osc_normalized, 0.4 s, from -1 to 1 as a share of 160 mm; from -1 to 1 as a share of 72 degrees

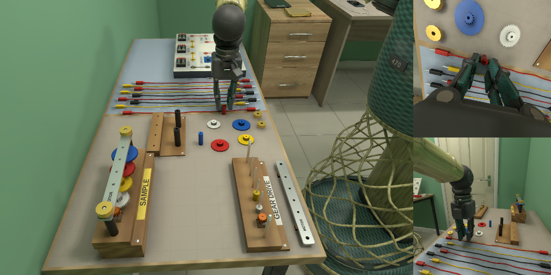R 635 -115 39, 0 0 -100, 99 -13 0, 23. Camera 817 577 499, -14 -75 -65, -98 18 1

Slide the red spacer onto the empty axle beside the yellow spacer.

[-0.001, 0.003, -0.013, 0.000, 0.000, 0.000, 0.99]
